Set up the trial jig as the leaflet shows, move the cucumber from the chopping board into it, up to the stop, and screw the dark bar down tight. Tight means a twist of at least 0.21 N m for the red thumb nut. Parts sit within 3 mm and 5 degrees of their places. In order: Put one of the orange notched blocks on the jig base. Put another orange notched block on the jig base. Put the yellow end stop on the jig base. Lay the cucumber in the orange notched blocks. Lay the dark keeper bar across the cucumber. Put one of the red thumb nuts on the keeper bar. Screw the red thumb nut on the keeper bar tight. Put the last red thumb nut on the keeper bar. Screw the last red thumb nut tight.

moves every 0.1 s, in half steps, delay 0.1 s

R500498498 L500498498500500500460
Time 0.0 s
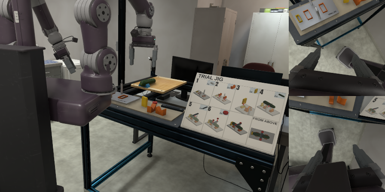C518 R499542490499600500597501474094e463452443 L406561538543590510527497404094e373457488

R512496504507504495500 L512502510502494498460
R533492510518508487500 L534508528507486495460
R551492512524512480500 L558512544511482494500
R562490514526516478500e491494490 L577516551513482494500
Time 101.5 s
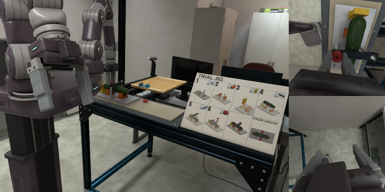C518 R464540352530589465450483415094e409453417 L449590587500600499563500577030e443471556

L498496498500600500510
L498496498500564500508
L498498498
hold
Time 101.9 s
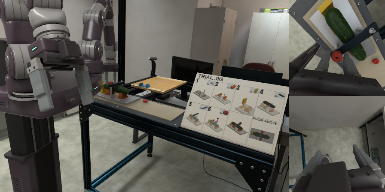C518 R464540352530589465450483415094e409453417 L448590587500600499599500513039e444470557

L500500498500492500500
L500498498500454500500
L500498498500412500500
L500498498500394500500
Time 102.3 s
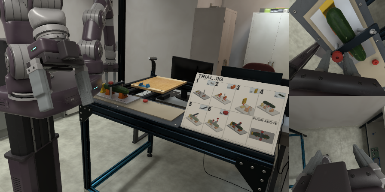C518 R463540352530589465450483415094e409453417 L448590587500600499597500523038e444470557

L500498498500392500500
L500498498500390500500
L500500498500390500500
L500500498500390500500
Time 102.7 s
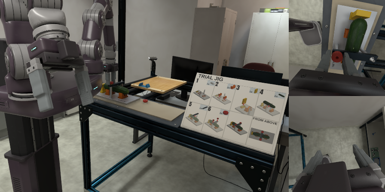C518 R463540352530589465450483415094e409453417 L448590587500600500551500586038e443470557

L500498498498390502500
L500498498498392500500
L500498500500390500500
L500498500500390500500
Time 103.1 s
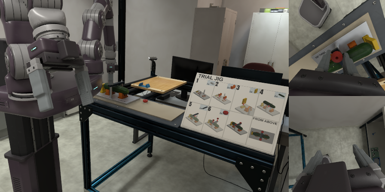C518 R463540352530589465450483415094e409453417 L448590587500600499470501596038e443471557

L500498498498392500500
L500498498498392500500
L500498498500390500500
L500498498500390500500
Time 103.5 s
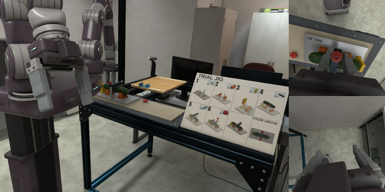C518 R463540352530589465450483415094e409453417 L448590587501600499410501543038e443471557

L500498498500392500500
L500500498500390500500
L500500498498390500500
L500498498498390500500
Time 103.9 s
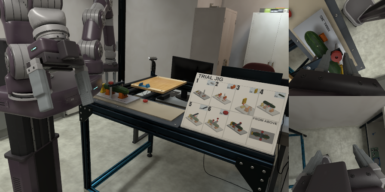C518 R463540352530589465450483415094e409453417 L448590587500600500407500462038e443471557

L500498498500390500500
L500498498500390500500
L500498498500392500500
L500498498500390500500
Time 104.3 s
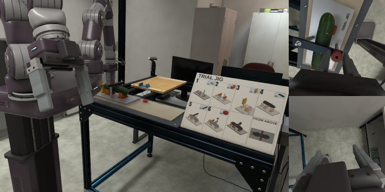C518 R463540352530589465450483415094e409453417 L448590587501600500465500406038e443471557

L500500498500390500500
L500500498500392500500
L500498498498390500500
L500498498498390500500
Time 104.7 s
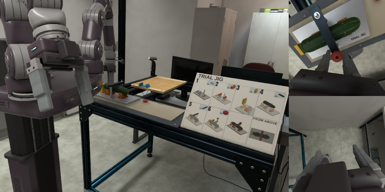C518 R463540352530589465450483415094e409453417 L448590587501600500545500411038e443471557

L500498498500398502500
L500498498500436502500
hold
hold
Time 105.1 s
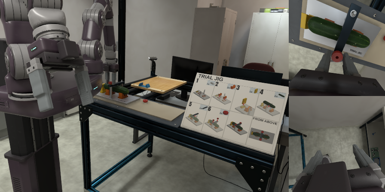C518 R463540352530589465450483415094e409453417 L448590587500600499592500460038e443471557

L500498498502500500500
hold
L500500498500500500500
hold
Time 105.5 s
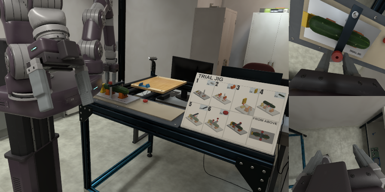C518 R463540352530589465450483415094e409453417 L448590587500600500592500461038e444470556

L500498500500500500482
hold
hold
hold
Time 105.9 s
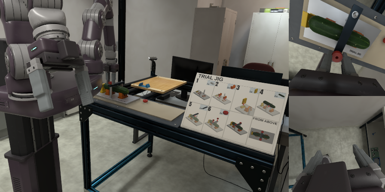C518 R463540352530589465450483415094e409453417 L448590587500600500592500461030e444471557

L500498500500508500500
L500498500500546500500
L500498500500588500500
L500498500500606500500
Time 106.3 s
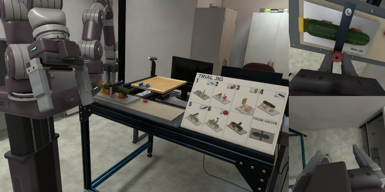C518 R463540352530589465450483415094e409453417 L448590587500600500580500441029e444471557

L500498500502608500500
L500498500502610500500
L500498500500610500500
L500498500502612500500
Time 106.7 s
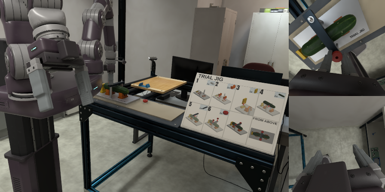C518 R463540352530589465450483415094e409453417 L448590587500600500511500401029e444471556

L500498500502610500500
L500498500500610500500
L500498500500610500500
L500498500502610500500
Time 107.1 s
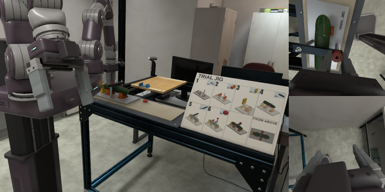C518 R463540352530589465450483415094e409453417 L448590587500600500434500425029e444471556

L500498500502610500500
L500498500500608500500e499498504
L500498500500608500500
L500498500502610500500
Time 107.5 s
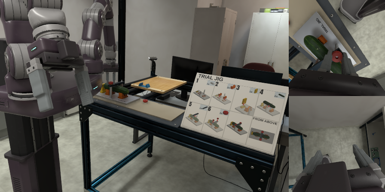C518 R463540352530589465450483415094e409453417 L448590587500600500400500498029e444471557

L500498500502610500500
L500498500502610500500
L500498500502610502500
L500498500502610502500
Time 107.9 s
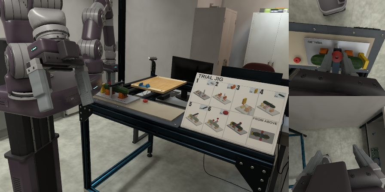C518 R463540352530589465450483415094e409453417 L449591587501600500431500572029e443471557

L500498500502610500500
L498498500502610500500
L498498500502610500500
L500498500502610500500
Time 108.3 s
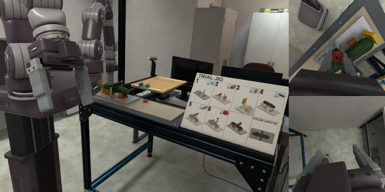C518 R464540352530589465450483415094e409453417 L449591587501600500506500600029e443471557

L500498500502610500500
L500498500502610500500
L500498500502610500500
Re500502500 L500498500502610500500e499494504
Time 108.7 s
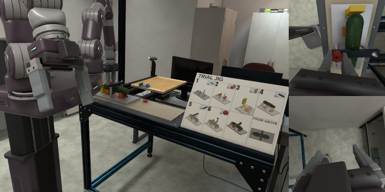C518 R463540352530589465450483415094e409453417 L448591587500600499578500563029e443471557

L500498500502604498510
L500498500502564498509
hold
hold
